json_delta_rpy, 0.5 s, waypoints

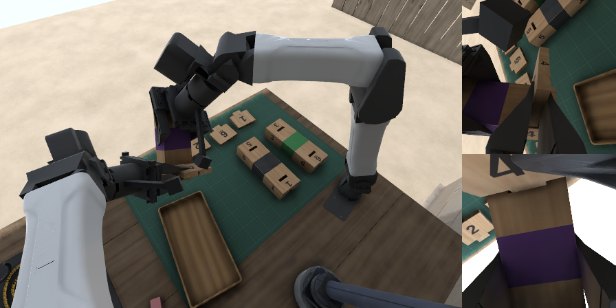R 447 5 1003, 54 28 -80, 24 85 46, 70. L 361 46 1009, 0 -80 -59, -45 53 -72, 11. Camera 132 173 1429, 37 -44 -82, -74 -67 3

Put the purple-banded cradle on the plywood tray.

{"right": {"position": {"x": 0.7, "y": -1.0, "z": 0.3}, "rotation": {"roll": -0.2, "pitch": 0.0, "yaw": 0.2}, "grip": 0.80}, "left": {"position": {"x": 3.4, "y": -5.0, "z": 1.2}, "rotation": {"roll": 0.2, "pitch": 4.7, "yaw": 1.4}, "grip": 0.01}}
